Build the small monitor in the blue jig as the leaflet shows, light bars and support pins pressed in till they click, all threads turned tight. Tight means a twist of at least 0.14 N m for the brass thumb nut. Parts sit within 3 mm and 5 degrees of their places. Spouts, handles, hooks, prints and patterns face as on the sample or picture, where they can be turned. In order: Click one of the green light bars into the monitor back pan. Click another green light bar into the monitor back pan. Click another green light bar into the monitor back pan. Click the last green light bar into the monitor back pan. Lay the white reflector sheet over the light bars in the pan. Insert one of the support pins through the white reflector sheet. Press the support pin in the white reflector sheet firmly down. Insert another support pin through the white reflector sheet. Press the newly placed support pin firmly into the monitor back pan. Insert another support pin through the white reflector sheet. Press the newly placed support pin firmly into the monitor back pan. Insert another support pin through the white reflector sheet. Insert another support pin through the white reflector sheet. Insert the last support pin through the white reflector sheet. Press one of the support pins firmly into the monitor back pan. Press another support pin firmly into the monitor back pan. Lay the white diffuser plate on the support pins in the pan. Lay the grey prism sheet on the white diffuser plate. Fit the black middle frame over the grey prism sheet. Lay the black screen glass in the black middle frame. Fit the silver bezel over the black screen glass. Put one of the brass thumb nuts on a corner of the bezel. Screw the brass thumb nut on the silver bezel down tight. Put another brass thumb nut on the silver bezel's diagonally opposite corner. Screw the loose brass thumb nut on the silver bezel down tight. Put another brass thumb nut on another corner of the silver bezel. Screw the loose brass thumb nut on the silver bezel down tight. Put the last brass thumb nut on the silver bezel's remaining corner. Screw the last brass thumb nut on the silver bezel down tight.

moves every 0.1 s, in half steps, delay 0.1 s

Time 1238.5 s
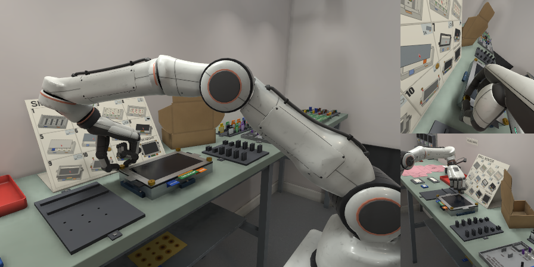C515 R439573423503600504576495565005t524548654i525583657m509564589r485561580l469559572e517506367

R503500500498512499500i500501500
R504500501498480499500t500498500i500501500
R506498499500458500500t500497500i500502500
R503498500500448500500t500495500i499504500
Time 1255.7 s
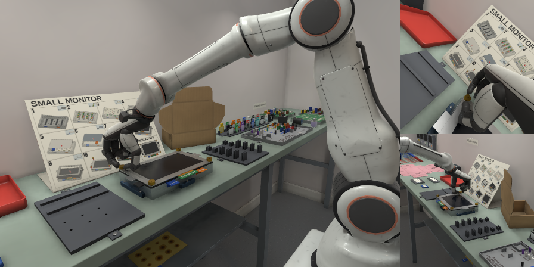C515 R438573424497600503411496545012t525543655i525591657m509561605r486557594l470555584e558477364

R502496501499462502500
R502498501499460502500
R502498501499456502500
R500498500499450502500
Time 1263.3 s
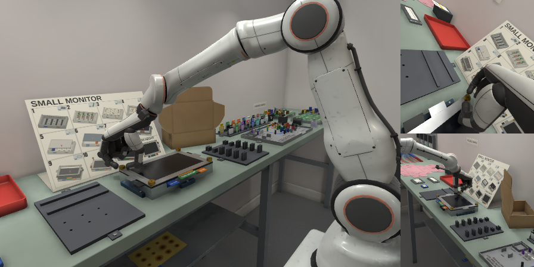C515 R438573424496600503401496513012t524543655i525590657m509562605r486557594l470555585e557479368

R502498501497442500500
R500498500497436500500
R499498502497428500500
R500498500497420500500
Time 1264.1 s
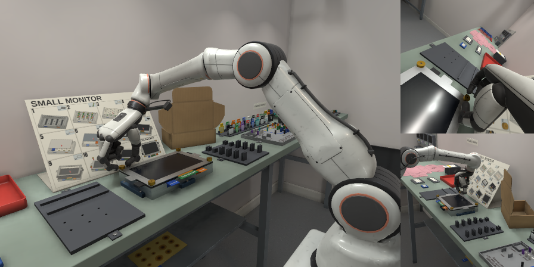C515 R438573424496600498440496420012t524543655i525590657m509562605r486557594l470555585e537496388

R500500497497448498500i500495500
R501500498497470498500t500503500i501494500
Rt500502500i500499499
Rt500499499i500498498r500500499l500500499
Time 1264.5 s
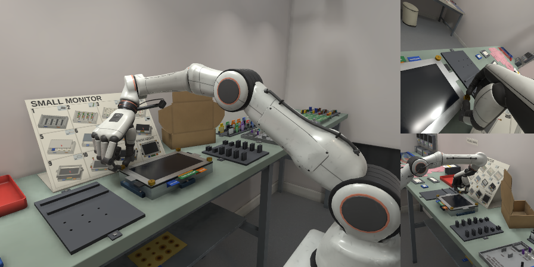C515 R438573424497600496468496405005t524548655i525585658m509562605r486557594l470555585e526510395

Rt501501498i501496497m500500497r500501496l500501497
R503498500500506500500t501504497i501494497m500500495r500500496l501501496
R503498500500526500500t501504498r500500496l502501496
R504496501500548500500t501505499i501495499m500500495r500500496l501501496
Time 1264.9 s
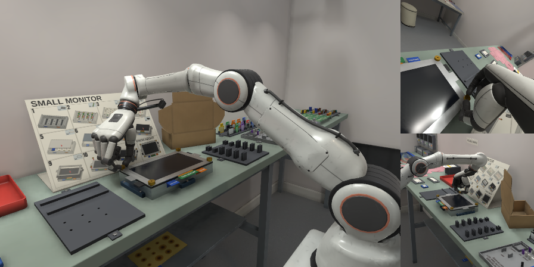C515 R438574423498600496464496407005t525548654i526584656m509562601r486557590l470556582e526510395

R506496502502564501500i501495499m500500496r500500496
R506496502502572501500m500500496r500501496l500501497
R504496501500576503500t501505498i501494498m500500496r500501496l500501497
R504498501502580504500m500500496r500501496l500501497
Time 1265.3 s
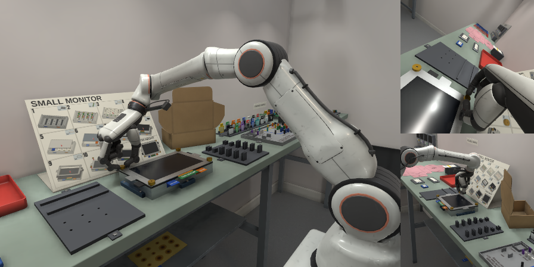C515 R438573424498600497424497435004t525548654i526584657m509562596r486558586l470557577e538495388

R507496500503582502500m500500496r500501496l500501497
R507496500503576502500m500500496r499501497l500501497
R506498499505570504500
R506498499505562504500m500501497r499502498l500501498
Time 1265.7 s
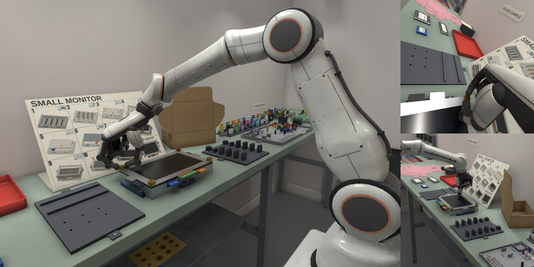C515 R438573424496600499401496488004t525548654i526584657m509562591r486559581l469559574e551483376

R506498499503552502500
R506498499503546500500
R506498499503542500500
R504498498502540501500
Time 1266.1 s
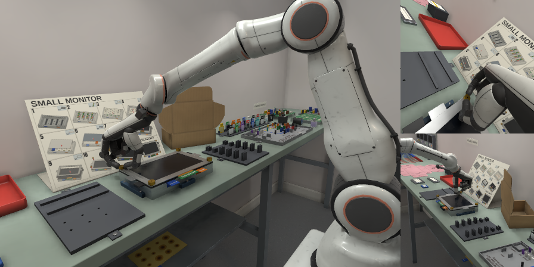C515 R438573424496600501404496527004t525548654i526584657m509563589r485560580l469560572e557479368

R504498498502538501500
R504498498503538500500
R504498498503538500500
R504498498503538500500
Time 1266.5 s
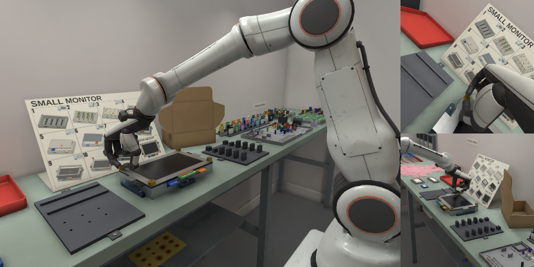C515 R438573424496600502416495554004t525548654i526584657m509563589r485560580l469560572e558477364

R504498498501542498500
R504498498501546498500
R504498498503554500500
R504498498503568500500
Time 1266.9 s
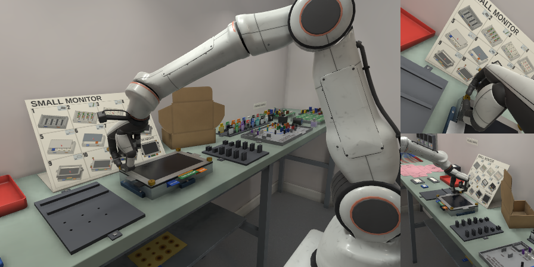C515 R439573424496600503438496578004t525548654i526584657m509563589r485560580l469560572e557478362

R502498497502582497500
R502498497502586497500
R502498497501584498500
R502498497501580498500
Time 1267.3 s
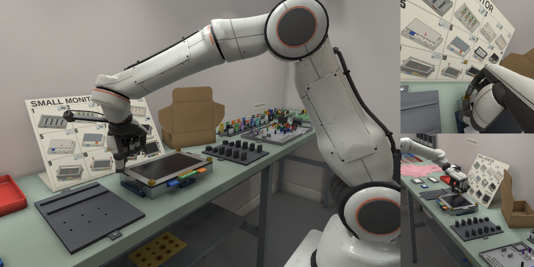C515 R439573424498600504494495600004t525548654i526583657m509563589r485560580l469560572e545482361

R501498498501578496500
R501498498501578496500
R501498498500572497500
R501498498500566497500t501506498i501494497m500501500r500501499
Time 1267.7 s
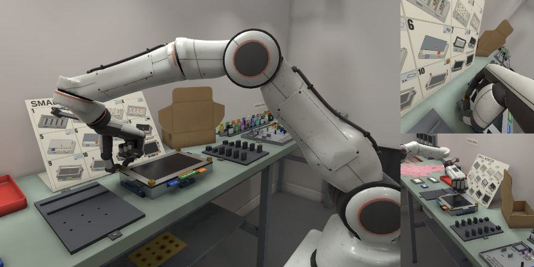C515 R439573423501600505551495586004t525548654i526583657m509563589r485560580l469560572e527494364

R503500500498560499500t501505499i501495498
R503502500498550499500t500501500i500499500m500500501r500501500
R503502500498538499500t500499500i500501500m500499500r500499500
R503504500498508499500t500498500i500502500
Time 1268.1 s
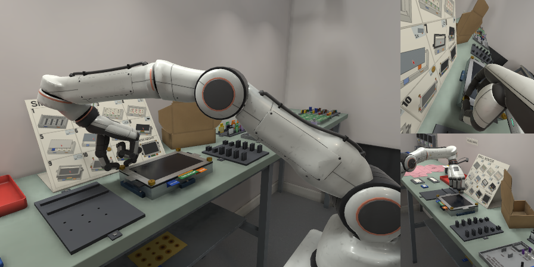C515 R439572423503600504581496558004t525548654i526583657m509564589r486561579l469560572e514509369

R504504501498476499500t500497500i499503500
R504498501498454499500t500497500i499503500
R504496501500442500500t500496500i499506500m500499503r500500502l500499502
R503496500502436501500t500496500m500499508r500499505
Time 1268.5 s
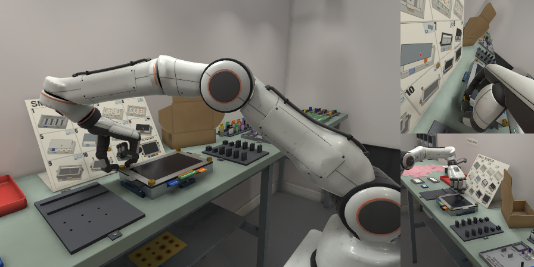C515 R439573423504600503567495574009t524545654i525586657m509563589r486560580l469559572e517506368

R503496500500430503500t500499501m500501510l501497507
R503496500500426503500m500500509r500498509l501498504
R504496501500424503500t500501500m499500508l501498508
R504496501500420503500m499499506r500499506
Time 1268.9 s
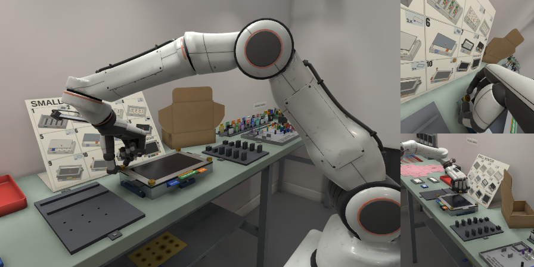C515 R439573423502600505520495598013t524543655i525590657m509563600r486558588l469556578e532490363

R503496502500416503500m500500503r500500503l501499506
R503496500500418503500m500500502r500500503l501500502
R504496501499418502500l501500502
R503494502498428503500
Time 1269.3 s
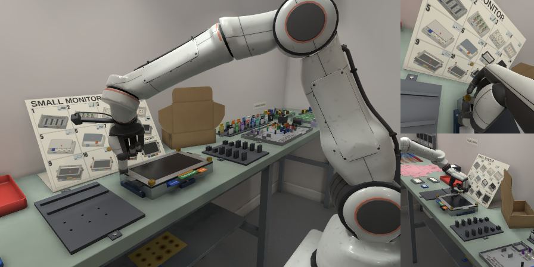C515 R439574423500600505459496591012t524543654i525591657m509562604r486557593l470555584e549480361

R503494502499442504500
R503496502499450504500
R503496502499456504500
R502496504499460504500
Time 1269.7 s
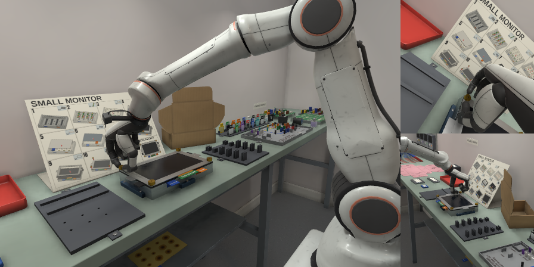C515 R439573424498600504427496568012t524543654i525591657m509562605r486557594l470556585e557477362

R500496503500462503500
R502496504499462502500
R502496501499462502500
R502496501499462502500
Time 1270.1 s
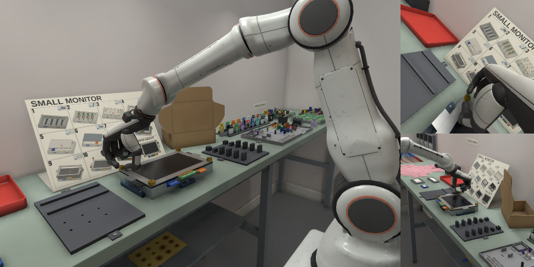C515 R439573424496600503409495540012t524543654i525591657m509562605r486557594l470556585e558477364

R502498501499460502500
R502498501497458500500
R500496500499454502500
R500496500499446502500
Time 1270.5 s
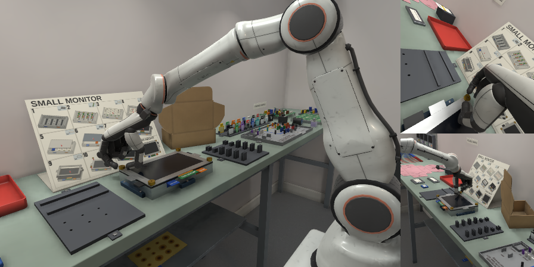C515 R438573424496600502401496510012t524543654i525591657m509562605r486557594l470556585e556479368

R500498500497438500500
R500498503497432500500
R500498500497424500500
R500498500497418500500
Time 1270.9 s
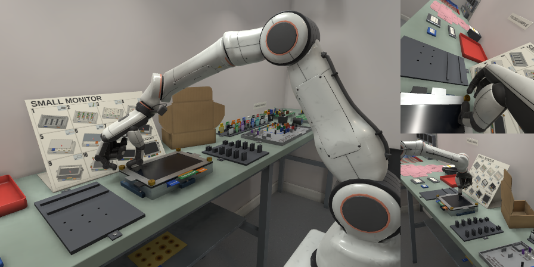C515 R438573424495600501407496463012t524543654i525591657m509562605r486557594l470556585e549484377

R500500500496418499500
R503500500497424498500
R503500500497432498500t500505501i500495500
R501498498497440498500
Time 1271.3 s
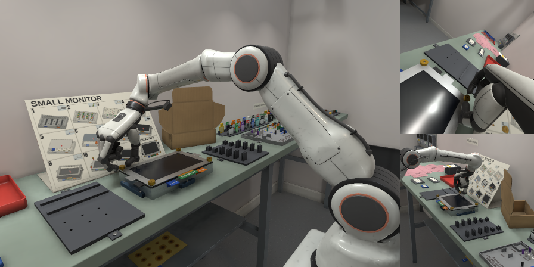C515 R438573424496600498444496417012t524543654i525591657m509562605r486557594l470556585e536498389

R501500498498456496500t500504500i500495500
R501500498498480496500t500503500i501494500
Rt500497499i500498499
Rt500500499i500498498l500500499
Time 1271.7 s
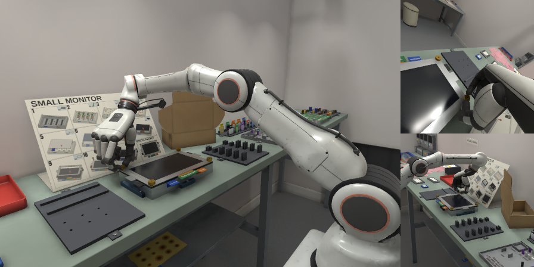C515 R438573424497600496468496405005t525548655i525585658m509562605r486557594l470556585e526510395

Rt500502498i500496497m500500496r500500496l500500497
R503498500500512500500t500504498l501500496
R504498501500534500500t500501499i500498499m500500495r500500496l501501496
R506496502502556501500t500502500i500498500m500500495r500500496l501501496
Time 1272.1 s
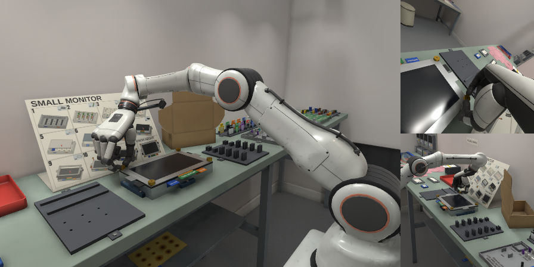C515 R438573423498600496461496408005t524547654i525584656m509562601r486557590l470556582e527510395

R504496501502568501500i501497499r500500496
R506496502500574503500t501504500i501496499m500500496r500501496l500501497
R505498504500580503500t501504498i501496498m500500496r500501496l500501497
R506496502503584502500t501504498i500496498m500500496r500501496l500501497
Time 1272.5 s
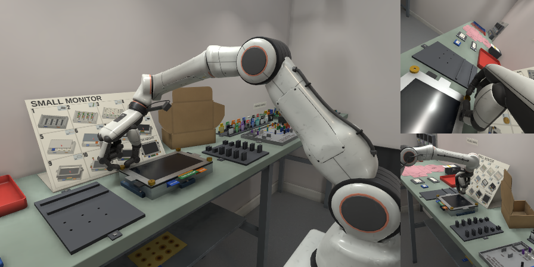C515 R438573424497600497421496439004t524548654i526584656m509562596r486558585l470557578e539494387

R506496502503580502500t501504498m500500496r499501496l500501497
R506496502503572502500t501505498i501495498m500501496l500501497
R504498501503566502500t501505499r499502498
R506496499505558504500m500502498r500502498l500501498
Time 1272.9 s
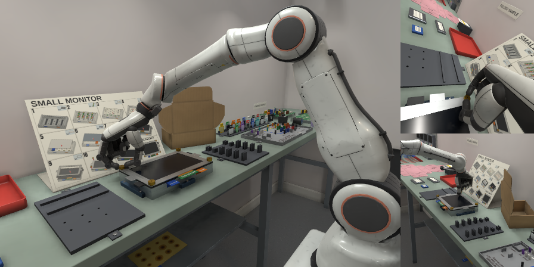C515 R438573424496600499400496493003t525549653i526583656m509563591r486559581l469559574e551482375

R506498499503550502500
R506498499503546500500r500502499
R506498499503542500500
R506498499503538500500
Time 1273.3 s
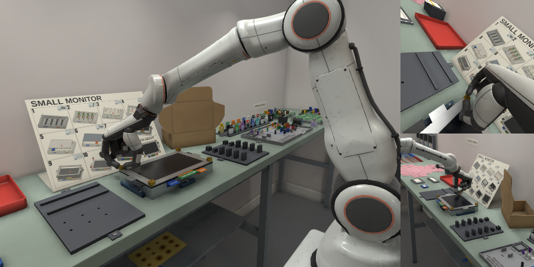C515 R438573424496600501405496530004t525549654i526584656m509564589r486561580l469559572e557478367

R504498501503538500500
R504498498503538500500
R504498498503536500500
R506498499503538500500
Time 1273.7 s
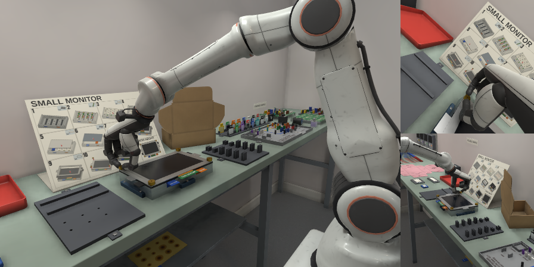C515 R439573424496600502417495556004t525549654i526584656m509564589r486561580l469559572e558477364

R504498498502544501500
R504500498500548500500
R504500498501558498500
R504498498502574497500
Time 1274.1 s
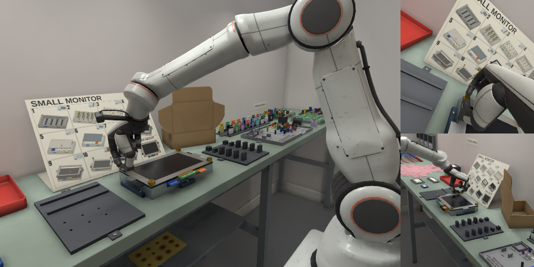C515 R439573424496600503441495581004t525549654i526584656m509564589r486561580l469559572e556478362

R504498498502584497500
R504500498501586498500
R504500498501584498500
R502500497501582496500
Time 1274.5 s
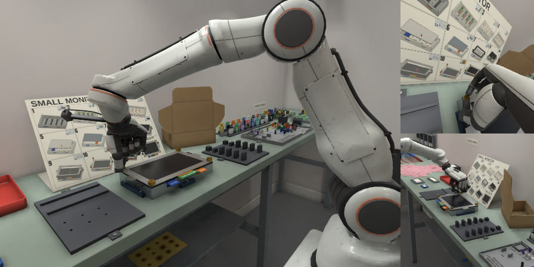C515 R439573424498600505500495600004t525549654i526583656m509564589r486561580l469559572e544483361

R501500498501578496500
R501502498500574497500
R501502498497568498500
R503500500497562498500
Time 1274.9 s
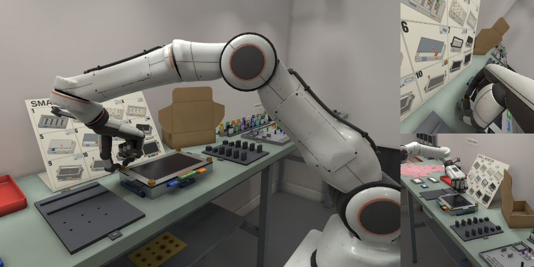C515 R439572423501600505555495583004t524549654i526583656m509564589r486561580l469559572e526495364

R503502500497556498500t501503499i500497499
R503502500497546498500t500501500i500499500
R503502500498526499500t500499500i500501500
R503502500498494499500t500498500i500502500
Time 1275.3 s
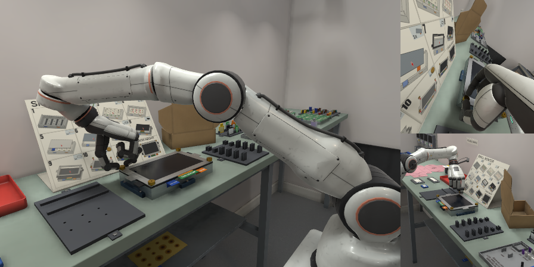C515 R439572423503600504582495556004t524548655i526583656m509564589r486561580l469559572e513511369

R504502501498466499500t501498500i500503500
R504500501498448499500t501497500i500503500
R504498498497440500500t500496500i499504500
R504498498499434502500t500496500i500503500
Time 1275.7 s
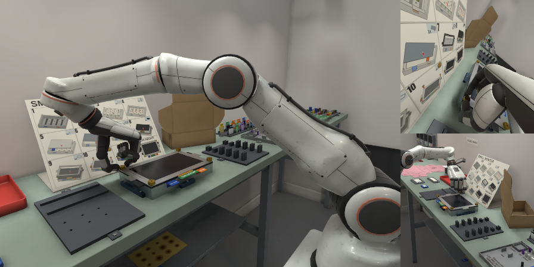C515 R439573423504600504568495573009t525545655i526585656m509564589r486561580l469559572e518504367

R503496500500428503500t500498500i500503500m500499502r500499502l500499502
R503496500500424503500i500502500m500499508r500500505
R504496501500422503500t500501500i499501500m500497511r500499506l501497507
R504496501499420502500m500498511r500499504l501499504
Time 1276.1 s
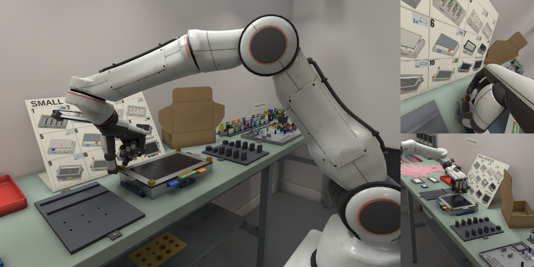C515 R439573424502600505521495598013t525542655i526589656m509563592r486561582l468559574e534489362

R504496501499416502500m500499508r500496506l501498507
R503496500500416503500i500501501m500500503r500497505l501499506
R503496500499422504500m500501503r500498506
R504496501499432504500r500500503
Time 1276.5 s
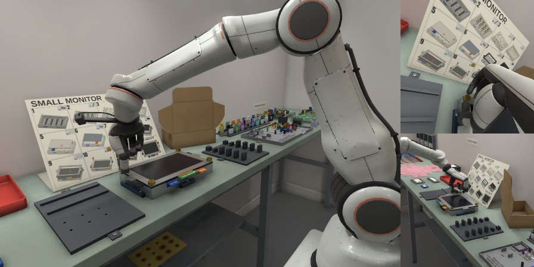C515 R439573424499600505454495588012t525543655i525590657m509561604r486557590l469556582e551480361

R505496504499444504500r500500503l500500501
R503496502499452502500
R502496504499458502500
R500494503499462504500l501500501
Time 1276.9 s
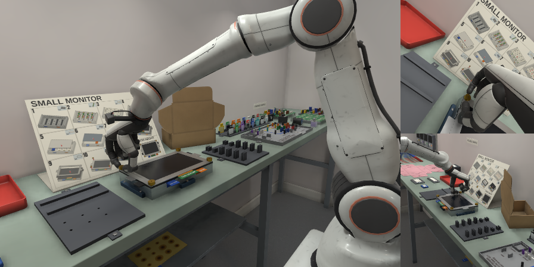C515 R439573424498600504422496562012t525543654i525591657m509562605r486557593l469556584e558477362

R502496501498462503500
R503496502499462502500
R502496504499462502500
R500496503499462502500
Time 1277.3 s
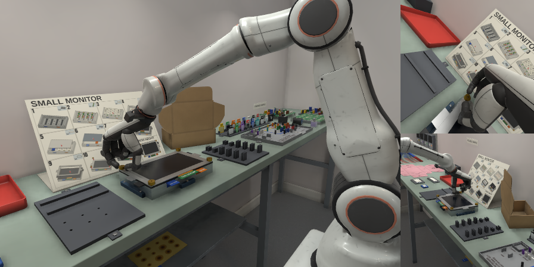C515 R439573424496600503407495538012t525543655i525591657m509562605r486557594l470556585e558478365

R500498500499458502500
R500498500499454502500
R500496500499450502500
R499496502497442500500
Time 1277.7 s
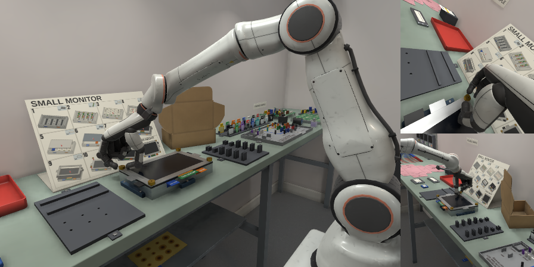C515 R438573424496600502400496506012t525543655i525591657m509562605r486557594l470556585e556479369

R499496502497436500500
R500498500497428500500
R500498500497420500500
R500498500497418500500
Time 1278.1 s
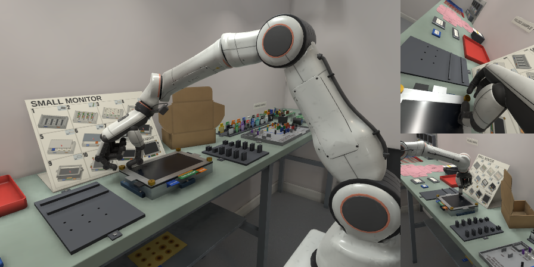C515 R438573424496600500410497457012t525543655i525591657m509562605r486557594l470556585e548485378

R500498500497420500500
R501498498496424499500t500502500i500497500
R501498498497434498500t499505500i500495500
R501500498497444498500i500494500
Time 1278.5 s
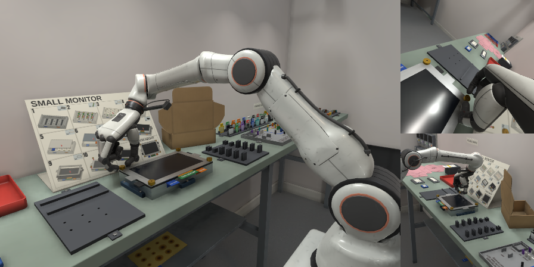C515 R438573424496600498449496414011t525544654i525589657m509562605r486557594l470556585e534499390

R501498498497466498500i501494499
Rt500502500i500494499
Rt500499500i500498499l500500499
Rt501501498i501497498m500500497r500500497l500500497
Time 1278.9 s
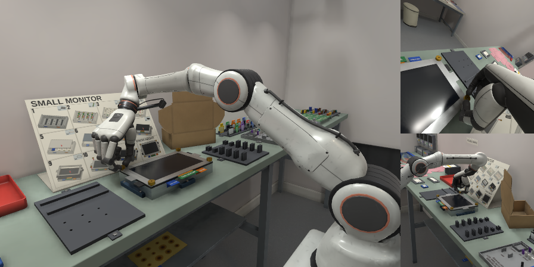C515 R438573423498600497468496405005t524547655i525585657m509562605r486557594l470556585e526510395

R503498500500502500500t501504497i501495497m500499495r500500496l501500496
R503498500500520500500r500500496l501501496
R502498501500542500500t501505499i501494498m500500495r500500496l501501496
R503496502500560500500m500500495r500500496l501501496
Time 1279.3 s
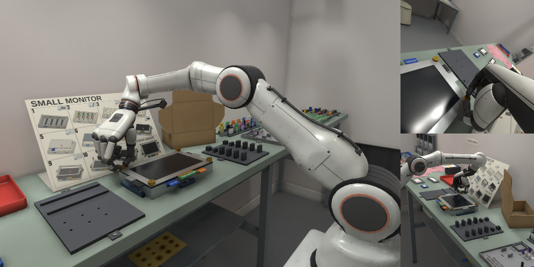C515 R438573423498600497458496409004t524548653i526584656m509561601r486557590l470556581e528508394

R504496501500572503500r500501496
R506498502502578504500m500500496r500501496l500501497
R506498502502580504500m500500496r500501496l500501497
R506498502503582502500
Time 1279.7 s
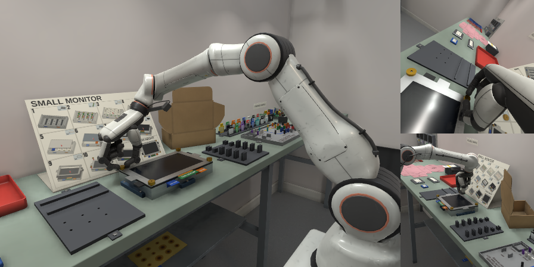C515 R438573424497600497417496444004t524548654i526583656m509562595r486558585l470558576e541492386

R506498502503578502500m500501496r499501497l500501497
R504498501503572502500
R506498499503564502500m500501497r499502498
R506498499503554502500m500502498r500502498l500501499
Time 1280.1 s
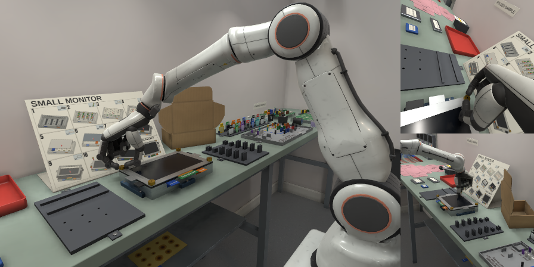C515 R438573424496600499400496498004t525548654i526583657m509563590r486558581l469559573e553482373

R506498499503548502500
R506498499503542500500r500502499
R506498499503538500500
R506498499503538500500
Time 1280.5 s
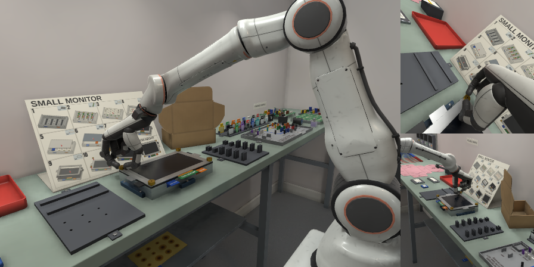C515 R438573424496600501406496532005t525548654i526584657m509564589r486561580l469560572e557478367

R506498499503538500500
R504500498503538500500
R504498498502536501500
R506498499502540501500
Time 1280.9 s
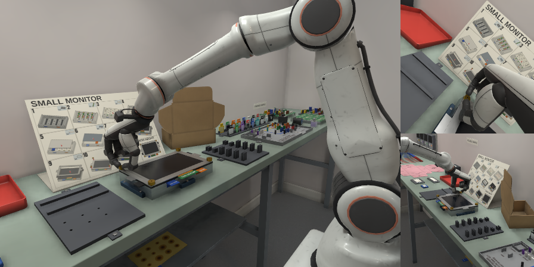C515 R438573424496600503419495558005t525548654i526584657m509564589r486561580l469560572e558477363

R506500499501546498500
R504500498501550498500
R504498498503562500500
R504498498504580498500
